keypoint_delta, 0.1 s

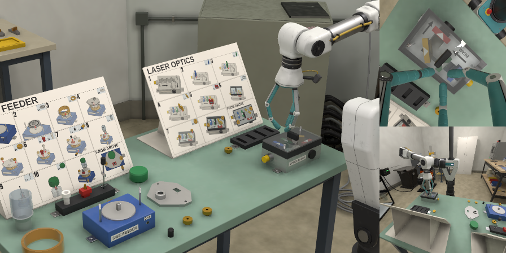R 305 834 1786, -3 100 3, -60 1 -80, 24, tips 0 -23 199, 14 8 198, -13 8 198. Base. Camera 946, 1 42 91, 100 -1 0

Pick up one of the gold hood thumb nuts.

R443500509465495529503501492t500498501i506504502m493503502 B500500500
